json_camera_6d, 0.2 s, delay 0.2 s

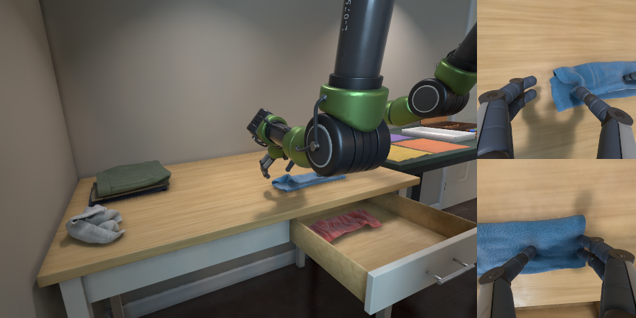R 352 50 1055, 7 96 27, 91 -18 39, 62, tips 0 -40 145, 12 39 147, -12 39 147. L 137 40 935, -1 66 75, 97 -19 18, 61, tips 0 40 146, 12 -38 147, -12 -39 147. Base. Camera 1184, -5 -96 -26
{"right": {"position": [0.352, 0.050, 1.055], "rotation": [-0.418, -0.219, 0.882, 0.906, -0.177, 0.385], "gripper": 0.062, "thumb": [0.000, -0.040, 0.145], "index": [0.012, 0.039, 0.147], "middle": [-0.012, 0.039, 0.147]}, "left": {"position": [0.137, 0.040, 0.935], "rotation": [-0.260, -0.726, 0.637, 0.966, -0.188, 0.180], "gripper": 0.061, "thumb": [0.000, 0.040, 0.146], "index": [0.012, -0.038, 0.147], "middle": [-0.012, -0.039, 0.147]}, "base": [0.000, 0.000, 0.000]}

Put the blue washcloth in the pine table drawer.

{"right": {"position": [0.352, 0.052, 1.055], "rotation": [-0.418, -0.218, 0.882, 0.905, -0.180, 0.385], "gripper": 0.064, "thumb": [0.000, -0.042, 0.145], "index": [0.012, 0.040, 0.147], "middle": [-0.012, 0.038, 0.146]}, "left": {"position": [0.167, 0.029, 0.954], "rotation": [-0.359, -0.454, 0.815, 0.929, -0.262, 0.263], "gripper": 0.061, "thumb": [0.000, 0.040, 0.146], "index": [0.012, -0.038, 0.147], "middle": [-0.012, -0.038, 0.147]}, "base": [0.000, 0.000, 0.000]}
